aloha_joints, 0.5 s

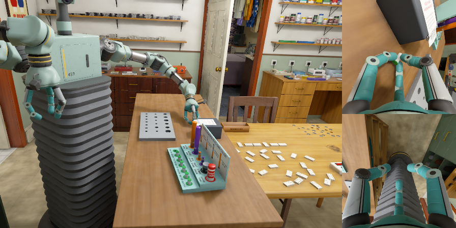R joints 134 62 -123 120 -103 104 1, 391 -321 303, 1 0 -100, -95 -32 -1, 43, tips 0 -29 147, 26 15 147, -25 15 146. L joints 44 73 -77 67 -34 51 -117, 491 479 28, 53 -59 -61, 41 -46 79, 11, tips 0 12 145, 13 -6 146, -13 -6 145. Torso joints 478. Base. Camera 1080 -676 592, -51 78 -37, 83 56 4
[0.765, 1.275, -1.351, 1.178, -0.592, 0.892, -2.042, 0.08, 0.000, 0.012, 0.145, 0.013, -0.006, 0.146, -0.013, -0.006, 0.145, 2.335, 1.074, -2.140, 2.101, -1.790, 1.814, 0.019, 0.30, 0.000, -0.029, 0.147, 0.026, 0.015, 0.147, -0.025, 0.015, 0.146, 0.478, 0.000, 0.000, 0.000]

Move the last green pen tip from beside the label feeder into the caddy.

[1.087, 1.372, -1.554, 1.428, -1.211, 0.867, -1.444, 0.00, 0.000, 0.012, 0.145, 0.010, -0.005, 0.144, -0.010, -0.006, 0.144, 2.334, 1.074, -2.140, 2.101, -1.790, 1.814, 0.019, 0.30, 0.000, -0.029, 0.147, 0.026, 0.015, 0.147, -0.025, 0.015, 0.146, 0.478, 0.000, 0.000, 0.000]
